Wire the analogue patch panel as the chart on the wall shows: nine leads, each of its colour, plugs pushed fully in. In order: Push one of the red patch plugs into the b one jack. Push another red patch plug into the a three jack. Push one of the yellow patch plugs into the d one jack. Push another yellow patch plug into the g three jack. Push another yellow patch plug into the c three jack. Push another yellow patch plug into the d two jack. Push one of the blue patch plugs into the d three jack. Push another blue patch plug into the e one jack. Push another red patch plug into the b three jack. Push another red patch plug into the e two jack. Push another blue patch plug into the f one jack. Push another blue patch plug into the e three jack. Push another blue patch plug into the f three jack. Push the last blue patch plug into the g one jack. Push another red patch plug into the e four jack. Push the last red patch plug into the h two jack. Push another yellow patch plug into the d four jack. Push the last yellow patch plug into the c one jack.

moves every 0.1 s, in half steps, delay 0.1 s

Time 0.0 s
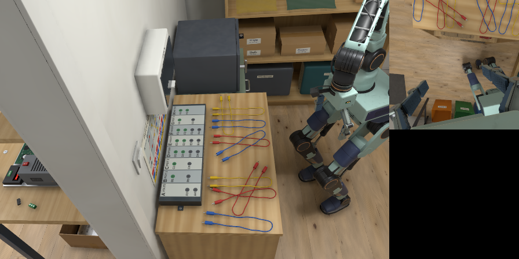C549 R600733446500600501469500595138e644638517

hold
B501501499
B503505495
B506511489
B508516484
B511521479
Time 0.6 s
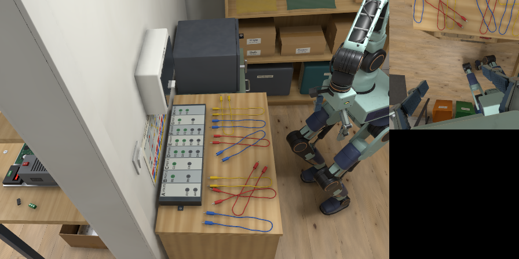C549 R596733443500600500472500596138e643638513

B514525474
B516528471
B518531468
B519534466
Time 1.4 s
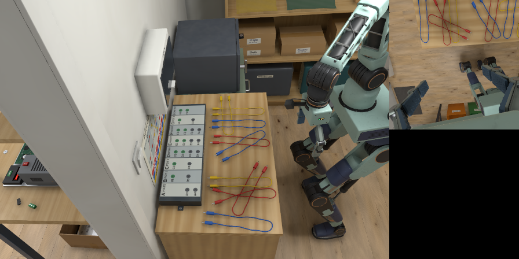C549 R572733428500600500491500600138e631638488

B519534465
B518532467
B516528471
B514525475
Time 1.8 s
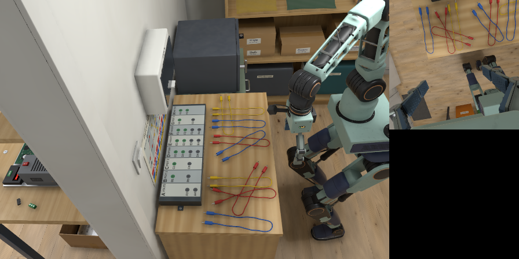C549 R560733423500600500500500600138e624638475

B512521478
B509516483
B506511489
B503506494
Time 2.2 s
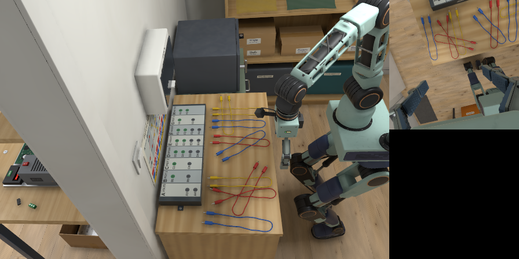C549 R552733420501600500506500600138e619638469

hold
hold
hold
hold
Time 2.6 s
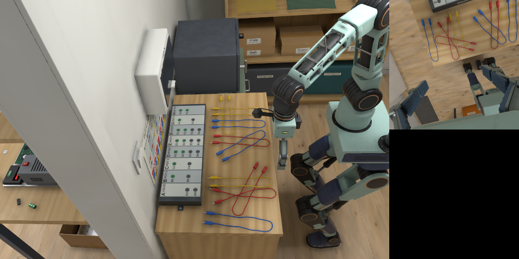C549 R551733419500600500507500600138e619638469

hold
R496490499499504502460
R488482500498512503460
R481496500496528509460
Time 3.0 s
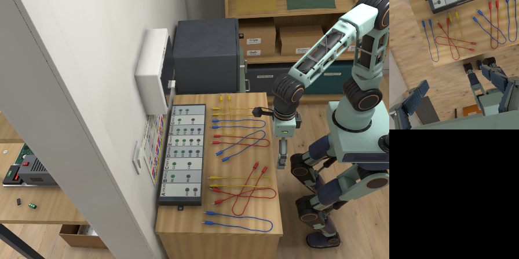C549 R549731419498600499514501599120e619638469

R474520500493544514460
R469538499490552515460
R465546499489556517460
R462550496486558517460
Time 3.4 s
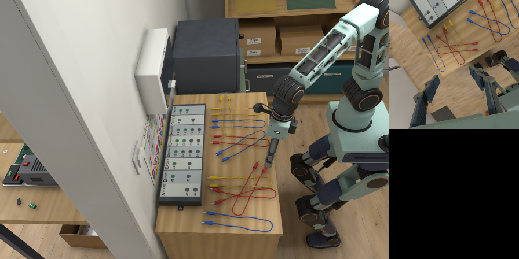C549 R543739419485599496550511586063e620638469

R462552496482558517460
R460552500480556516472
R458554499480554516500
R457556496479556515500
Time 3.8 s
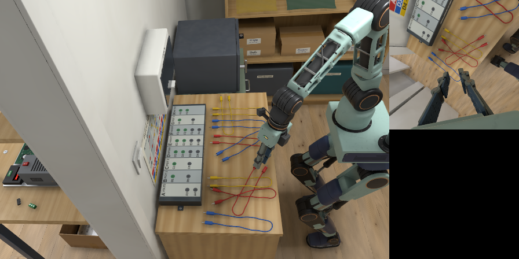C549 R535749419473596492576526560028e616639468

R459556497474556514500
R459554497471554515500
R459554497472552513500
R459554497471550512500
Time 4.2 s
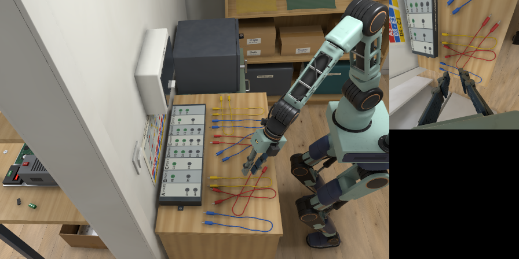C549 R526762418460591488589542518028e609641464

R461552498471548512500
R463548498469544511500
R466548497468542508500
R463548498467544507500
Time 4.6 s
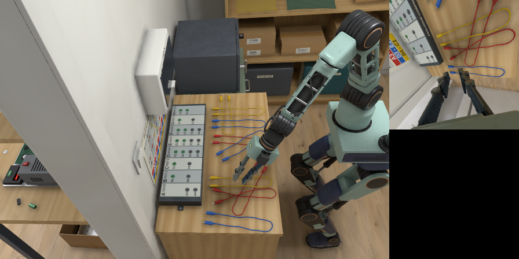C549 R518773418449584483585547478028e605645450

R461548498465546510500e481542411
R458548499462546511500e464544438
R457546503460546510500e447542468
R463546502458544509500e432542491
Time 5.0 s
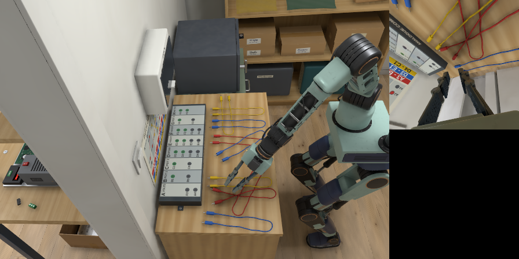C549 R508784417436574480565538434028e597655437

R466544501457542508500e422542513
R471544500455538507500e418544527
R476540501455536507500e417546536
R481534500459532504500e422546542
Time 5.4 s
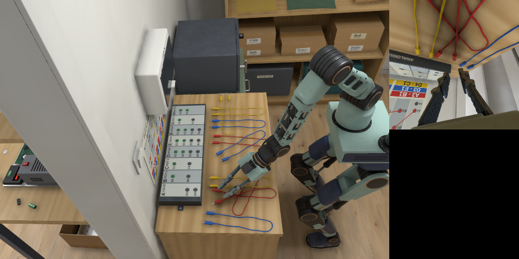C549 R503793417426563477540515410028e580664441

R487528501465524503500e432542549
R494528501473516504500e441542547
R499530502484510502500e450540539
R500526500493504500500e467530524
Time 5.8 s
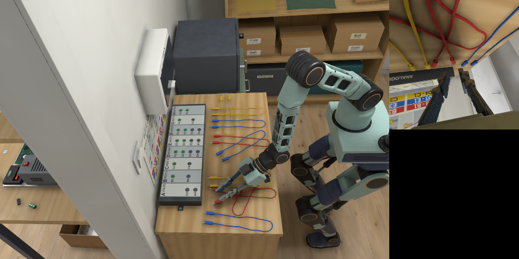C549 R501800417422558476529500404028e568673450

Re485512512
hold
R500500500
hold
